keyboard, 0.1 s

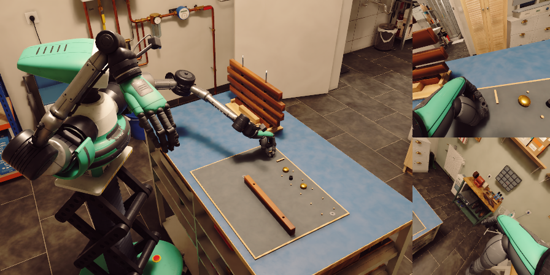R -135 502 724, 0 100 0, 70 0 -71, 96, tips 15 -12 123, 21 106 124, 4 106 125, -13 107 122, -28 104 102. L 240 1063 1336, 26 92 -28, -72 0 -69, 3, tips 15 -33 124, 16 -60 125, 7 -44 68, -10 -40 60, -21 -40 54. Base. Camera 1096, -3 58 81, 100 5 0

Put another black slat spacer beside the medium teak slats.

L> r22 w2 x3
